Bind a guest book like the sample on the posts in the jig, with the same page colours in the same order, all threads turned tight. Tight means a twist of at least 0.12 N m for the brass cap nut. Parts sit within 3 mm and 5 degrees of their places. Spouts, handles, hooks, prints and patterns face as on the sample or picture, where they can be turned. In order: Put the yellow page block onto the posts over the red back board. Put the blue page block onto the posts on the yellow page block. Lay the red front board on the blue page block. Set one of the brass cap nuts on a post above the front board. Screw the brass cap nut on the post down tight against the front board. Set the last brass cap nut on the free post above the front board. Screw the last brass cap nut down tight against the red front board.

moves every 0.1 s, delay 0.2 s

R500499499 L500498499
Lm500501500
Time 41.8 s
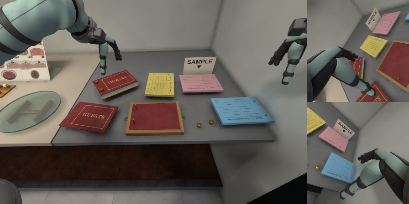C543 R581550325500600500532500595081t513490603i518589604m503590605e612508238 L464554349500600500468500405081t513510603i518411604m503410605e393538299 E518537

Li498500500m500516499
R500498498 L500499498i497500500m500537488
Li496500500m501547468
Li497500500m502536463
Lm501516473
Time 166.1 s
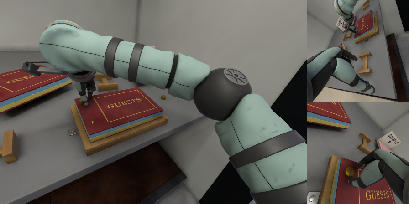C533 R457565336501600499491501600017t511517604i513558605m506536562e533527296 L414539257500600500466500406054t513506605i513415605m505464563e379527174 E478512

R492499509t507507500
R495500513t507510500
R495500510t505514499
R495499502t501515498
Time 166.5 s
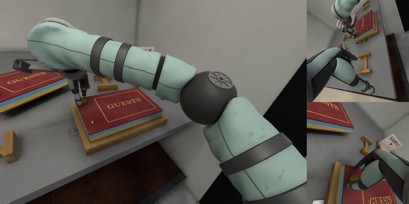C533 R452564338500600499491501600026t511509605i513560605m506536562e527529295 L414539257500600500466500406054t513506605i513415605m505464563e379527175 E478512

R499498487t499507499
R505497477t497499500e509492502
R513497482t497495501
R518498492499498502500
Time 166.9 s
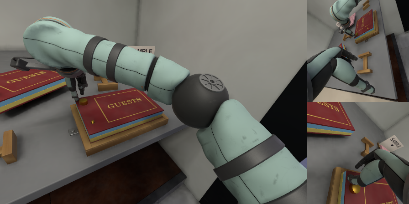C533 R451565337500600500491500600012t515524604i513560605m506536562e527527294 L414539257500600500466500406054t513506605i513415605m505464563e380527174 E478512

R515499499494491510500
R509500502489482519500
R506499503486476525500
R505500503484473529500
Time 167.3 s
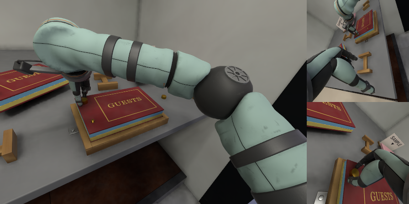C533 R456564334494600497485502599016t513519605i513560605m506536562e536527298 L414538256500600500466500406054t513506605i513415605m505464563e380526175 E478512

R504501503483472530500
R503501504484473530500
R503501504486477528500i500501501
R503501504488481523500
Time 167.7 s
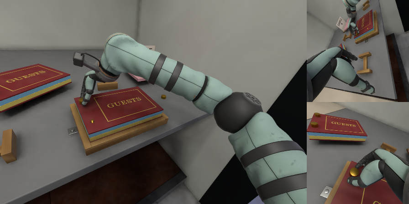C533 R456564333463587466446509584016t513519605i513559605m506536562e553543304 L414538256500600500466500406054t513506605i513415605m505464563e379526174 E478512

R502500502493488514500
Ri500499500
hold
hold
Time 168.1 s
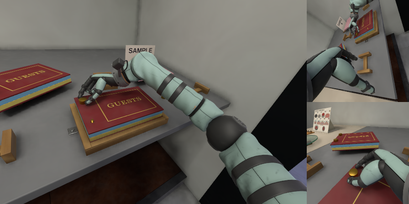C534 R456564334451565441423500564017t513519605i513561606m506536562e554558304 L414538256500600500466500406054t513506605i513415605m505464563e379526174 E478512

R500501498t500503500i500495500
R500502498t500506500i500493500
Ri500493500
Rt499505500i500492500
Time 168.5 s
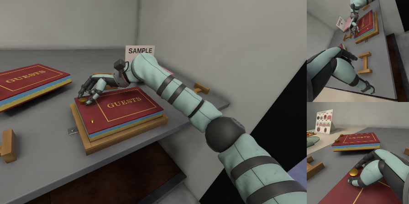C533 R456564334451564441423500564016t513519605i513559606m506536562e554558304 L414538256500600500466500406054t513506605i513415605m505464563e379526174 E478512

Rt500507498i501490497
R501500499t502522492i504475490m500500498
Rt504535482i507464478m500500497
R502499499499502500500t505539478i508462475
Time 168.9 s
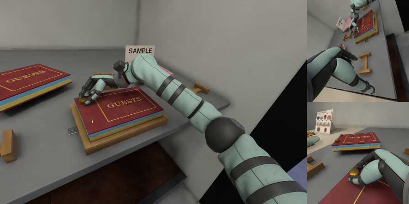C533 R456565334451564441423500564010t513523605i513555607m506536562e554559305 L414538256500600500466500406054t513506605i513415605m505464563e379526174 E478512

R502498499500509500500t504539478i507461475m500500497
R504498499500517500500m500500497
R504499498500520500500i508462476
R504499499500520500500i508461475m500500497
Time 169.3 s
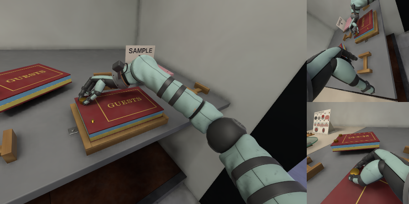C533 R456565334446564446430500571007t513525604i514552605m506536558e559558305 L414538256500600500466500406054t513506605i513415605m505464563e379526174 E478512

R504499498500520500500
R504499498500521500500
R503500498500521500500t506536480i508460474m500501498
R503500498501521500500
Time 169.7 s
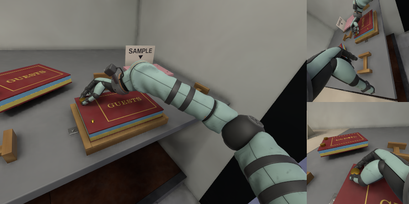C533 R456565334434564461450501587006t512526604i513554606m506536555e565555305 L414538256500600500466500406054t513506605i513415605m505464563e379526175 E478512

R502501498501521500500
R503500498500520500500
R503499499500513501500
hold
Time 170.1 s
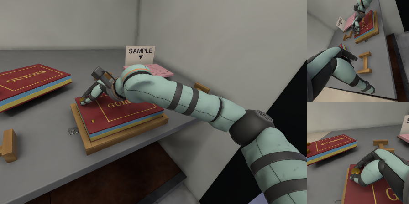C533 R456565333426564483478501598006t512527603i514554606m506537553e566551305 L414538257500600500466500406054t513506605i513415605m505464563e380526175 E478512

R503499500501502500500
Rt508535481
hold
R503499500500502500500
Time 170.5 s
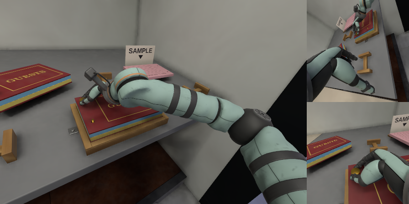C533 R456565333424564491489501599006t511527603i514555606m506537553e565550305 L414538256500600500466500406054t513506605i513415605m505464563e379526175 E478512

R503499500500506500500
R503499499501511500500
R503499498501513500500
R503499498500513500500
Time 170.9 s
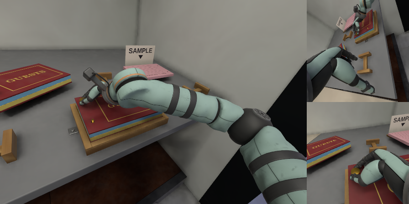C533 R456565333424564493492501600006t512527603i514554606m506537553e565550305 L414538256500600500466500406054t513506605i513415605m505464563e379526174 E478512

R503499499500509500500
hold
hold
R503499499500508500500
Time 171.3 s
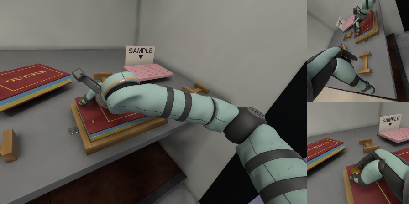C533 R456565333423564505508501600006t512527603i514554606m506537553e562549305 L414538256500600500466500406054t513506605i513415605m505464563e380526174 E478512

R502499498500514499500
R502499498501517499500
R502499497501516500500t509535481i508459474
R503499498500511500500
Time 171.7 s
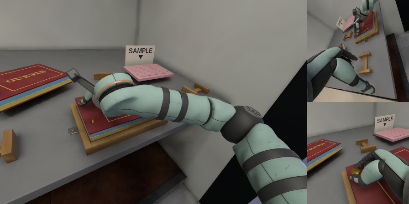C533 R456565333425564513518501598006t512527603i514554606m506537553e559549305 L414538256500600500466500406054t513506605i513415605m505464563e380526174 E478512

R503499499500505500500
hold
hold
R503498499t507527488i505467483
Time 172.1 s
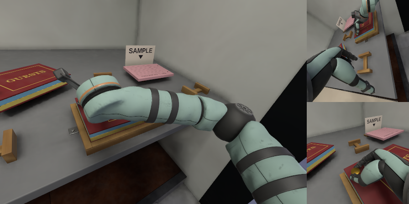C533 R456565333427564524532501595006t512527603i514554606m506537553e554548305 L414538256500600500466500406054t513506605i513415605m505464563e380526174 E478512

Rt502510497i501487496
R503497499t500499500i500501500
R503496499t500499500i500501500
Rt500499500i500502500
R502496499500498500500t501499500i500501500
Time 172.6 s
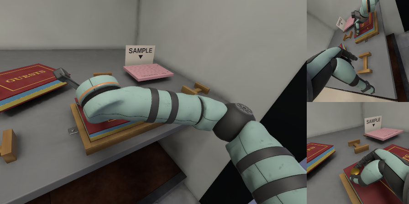C534 R456564333428564524532501595009t512525604i514556607m506537553e554548305 L414538256500600500466500406054t513506605i513415605m505464563e379526174 E478512

R501497501500485500500t501496499i500504499m500500501e516502501
R501499503500471500500t501493500i499505499m500499505
R502500504500461500500t501495501i499503499m500500505
R502499504500456500500i499500500m500500505
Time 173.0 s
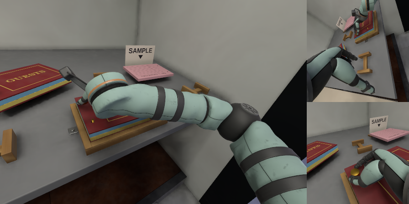C534 R456564333425565513518501598014t512522604i514559606m506537554e557547305 L414538256500600500466500406054t513506605i513415605m505464563e380526174 E478512

R501498505500456501500m500500505
R500498506500458502500
R499497505500462502500
R498497503500466502500
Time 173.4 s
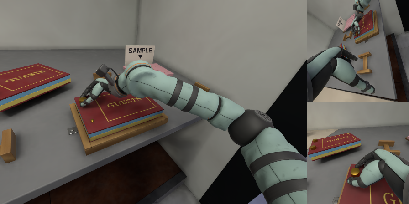C534 R456564333433566466456502590018t513518605i513561606m506537561e566551305 L414538256500600500466500406054t513506605i513415605m505464563e379526174 E478512

R499498500500478502500
R501498498500491501500
R502498498
hold
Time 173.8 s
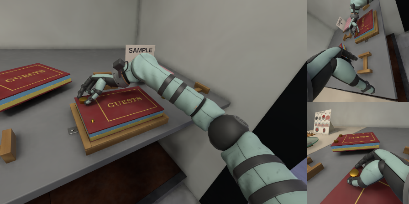C534 R456564334450564441424501565018t513518605i513560606m506537562e555556304 L414538256500600500466500406054t513506605i513415605m505464563e380526174 E478512

Rt500502500i500496500
Rt500506500i500493500
R502500499i500493500
R502500499501500501500t500505500i501492500
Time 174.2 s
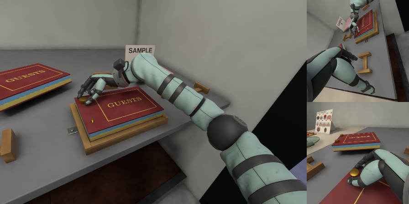C534 R456564334451564441423501564016t513519605i513559606m506537562e554557305 L414538256500600500466500406054t513506605i513415605m505464563e379526174 E478512

Rt500501500i500496499
Rt501513496i502484494m500500499
Rt502528488i505470485m500500497
Rt505539478i509461475
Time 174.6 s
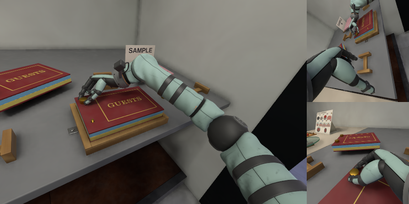C534 R456564334450564442423499564011t513522605i513555606m506537562e555557305 L414538256500600500466500406054t513506605i513415605m505464563e379526174 E478512

R503498500500501500500m500500497
R503498500500508500500m500500497
R504498500500516500500
R505498500500520500500m500500497
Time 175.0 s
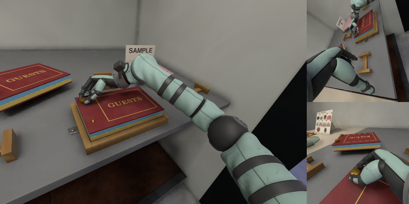C534 R456564334448564444426500568007t513525604i513552605m506537558e557557305 L414538256500600500466500406054t513506605i513415605m505464563e380526174 E478512

R505499499500520500500
R504499499500521500500
R504499498500521500500t506536480i508461475m500500498
R504499498500521500500
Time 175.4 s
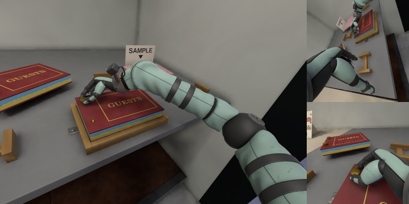C534 R456565334436564458446500584006t512526603i513553606m506537556e564554305 L414538256500600500466500406054t513506605i513415605m505464563e379526175 E478512

R504500498500521500500
R503499497501521500500t507534481m500501498
R502499497501521501500
R502500499501515501500t509533483
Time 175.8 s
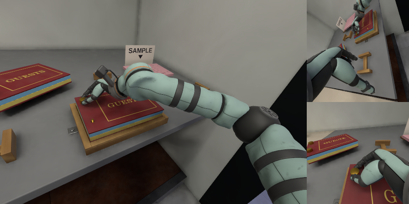C534 R457564333427565479473501596006t510528603i514555606m506537554e567548304 L414538256500600500466500406054t513506605i513415605m505464563e379526174 E478512

R501500500
hold
hold
R501500500501507500500
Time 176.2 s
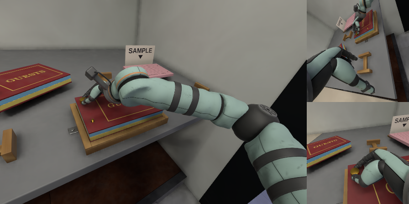C534 R456564333424564490488501599006t509529602i514556606m506538552e566547304 L414538256500600500466500406054t513506605i513415605m505464563e379526175 E478512

R501500499501513500500t511532483i508458473
R501500499501514501500
R500500498501513501500
R499499498501509501500
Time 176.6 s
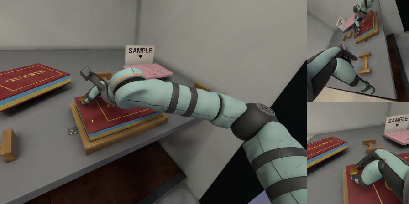C534 R457564333423564501501501600006t510528603i513554606m506538552e564546304 L414538256500600500466500406054t513506605i513415605m505464563e379526175 E478512

Rt511533482
hold
Rt509534481i509462476
Rt507527488i507470485
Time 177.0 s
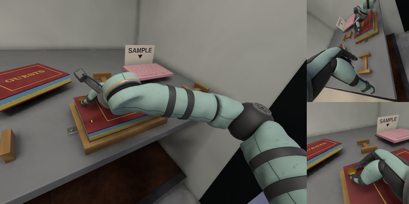C534 R457564333423564507509500600005t512527603i513552605m506538552e562546304 L414538256500600500466500406054t513506605i513415605m505464563e379526174 E478512

R496497498t502510497i502489497
Rt500499500i500501500
R496496498i500501500
Rt501499499i500501499
R498496498t501499499i500500499
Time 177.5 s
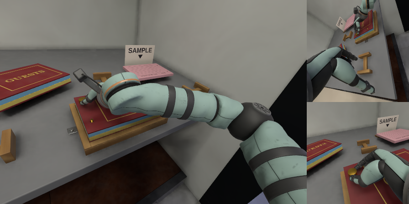C534 R457564333423564507509500600009t511525603i512555606m506538552e562546304 L414538256500600500466500406054t513506605i513415605m505464563e379526174 E478512

R500495499t502495500i501503499m500500502
R501491499t502488501i501510500m500499505
R503487500500500499500i500513500m499500506
R515486508500498496500i500508500m499500505
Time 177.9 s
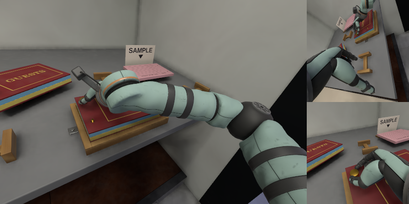C534 R457563333423564507509500600014t512521603i513558605m506538553e562546304 L414538256500600500466500406054t513506605i513415605m505464563e379526174 E478512

R529487519501496493500t500497501i500502500m500500505
R542491528501494490500m500499504e529490495
R550495533501493487500e533491493
R553499534501493487500e529495493
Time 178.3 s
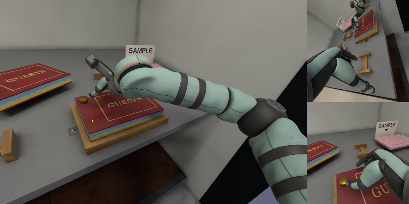C534 R465558339428570505505499600028t513512604i513567605m505537560e567542304 L414538256500600500466500406054t513506605i513415605m505464563e379526174 E478512

R553502534501493487500
R552503534502492486500
R551505534502492486500
R551506534502493486500
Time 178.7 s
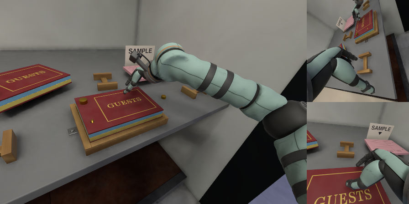C533 R491560356446584498492497600027t513512605i513567605m505536562e583540300 L414538256500600500466500406054t513506605i513415605m505464563e379526174 E478512

R551508534501493486500
R550510533501493487500
R548513531502493487500
R538514524502495490500
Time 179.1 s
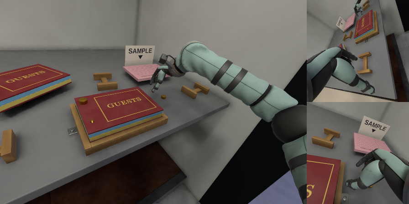C533 R511563369461592494482499598027t513512605i513567605m505536562e586541299 L414538256500600500466500406054t513506605i513415605m505464563e379526174 E478512

R525513515501497493500
R512508507501498496500
hold
hold
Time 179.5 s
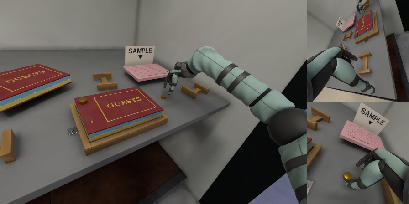C534 R526570379474596493475500597027t513512605i513567605m505536562e585543299 L414538256500600500466500406054t513506605i513415605m505464563e379526174 E478512

hold
R501498499
hold
R499503499t500505500i500495500
R496510499
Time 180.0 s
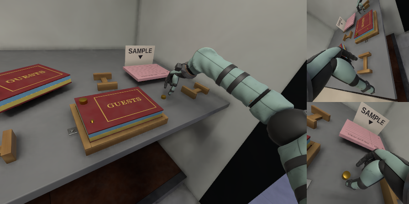C533 R526570379475596493474500597027t513512605i513567605m505536562e585544299 L414538256500600500466500406054t513506605i513415605m505464563e379526174 E478512

R495514499500500499500t500505500i500495500
R496515498t500505500i500495500
R497512498t500505500i500495500
R498506498t500505500i500495500
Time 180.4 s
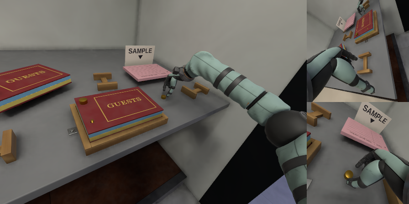C533 R525574379475597493474500597021t513516605i513562605m505536562e585545300 L414538256500600500466500406054t513506605i513415605m505464563e379526174 E478512

R499502498t500505500i500495500
R500500499t500505500i500495500
Rt500505500i500495500
Rt500503499i500498499
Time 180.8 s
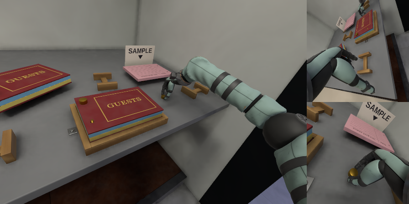C533 R524578379476597493474500597013t513521605i513557605m505536562e585547300 L414538256500600500466500406054t513506605i513415605m505464563e379526174 E478512

Rt501508498i501493498m500500499
Rt501513496i502488496m500500497
Rt501513496i502487496
R501496498t501514496i502486496m500500497
R501493498m500500497
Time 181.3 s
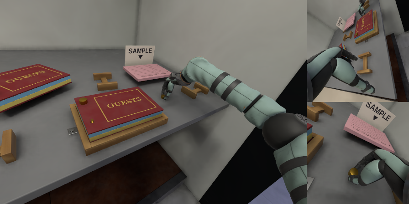C533 R524578379476597493474500597009t513524605i513555605m505536561e585547300 L414538256500600500466500406054t513506605i513415605m505464563e379526174 E478512

R502489499
R503484500t501513496m500500497
R499478495e496489500
R491474486500499500500
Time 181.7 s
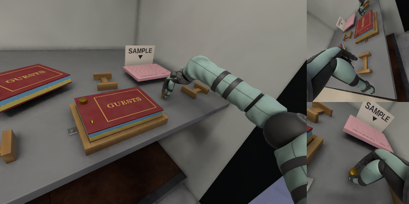C533 R524576379475597493474500597008t513524604i514554605m505537557e585546300 L414538256500600500466500406054t513506605i513415605m505464563e379526174 E478512

R482474475m500500498
R473477465500499500500
R468480460500498500500
R466483458m500501499
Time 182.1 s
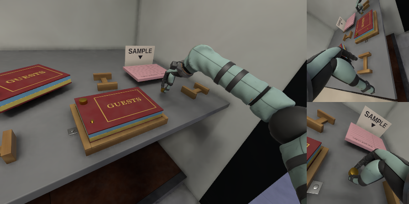C533 R518566372476597493474500596008t513524604i514554605m505537554e586540299 L414538256500600500466500406054t513506605i513415605m505464563e379526174 E478512

R465486457499498501500
R465487457
R465488457500498500500
R465489456500498500500
